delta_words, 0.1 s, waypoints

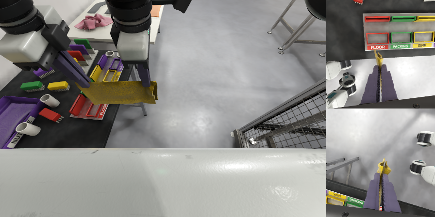R -53 264 253, 0 99 10, 1 10 -99, 6. L -243 263 248, 0 99 11, -1 -11 99, 5. Base. Head 0 60. Camera 465, 0 86 50, 100 0 0

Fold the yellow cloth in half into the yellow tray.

R left 1 tipaway 0 open 1 L away 1 tipaway 0 close 1 B504500543 E498499
